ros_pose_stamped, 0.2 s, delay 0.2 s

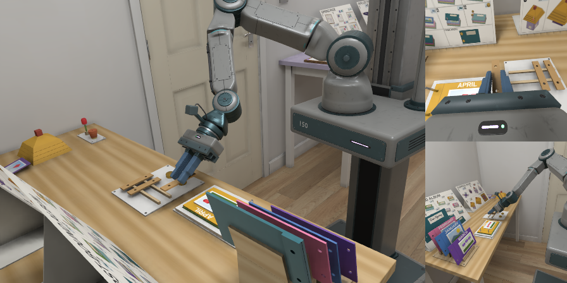R 616 -58 81, 81 13 -57, 17 -99 1, 19. Base. Camera 939 646 515, -47 -78 -41, -83 55 -9
pose: {position: {x: 0.6159, y: -0.0581, z: 0.0813}, orientation: {x: -0.884, y: -0.076, z: -0.460, w: 0.036}}
gripper: {position: 0.0190}
base: {forward: 0.0000, left: 0.0000, turn_left: 0.000}

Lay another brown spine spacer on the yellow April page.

pose: {position: {x: 0.5755, y: 0.0340, z: 0.0889}, orientation: {x: -0.885, y: -0.077, z: -0.457, w: 0.043}}
gripper: {position: 0.0003}
